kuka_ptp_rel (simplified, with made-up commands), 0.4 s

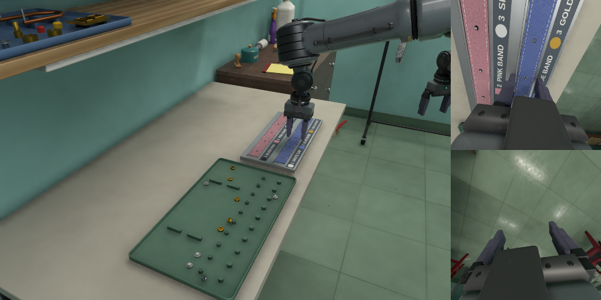R joints 17 1 3 84 -1 -101 -2, 527 -269 46, 0 0 -100, 0 -100 0, 94. L joints 63 49 -86 80 -70 -14 79, 489 342 37, 0 0 -100, -63 -78 0, 42. Torso joints 480. Base. Camera -503 835 627, 83 -19 -52, -23 -97 -1

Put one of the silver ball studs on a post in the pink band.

R: PTP_REL {A1 0.05, A2 0.04, A3 0.04, A4 -0.02, A5 -0.01, A6 -0.01, A7 -0.04}
L: PTP_REL {A1 -2.80, A2 6.81, A3 2.74, A4 8.29, A5 -0.55, A6 -1.62, A7 13.37}
L: GRIP(38.4)
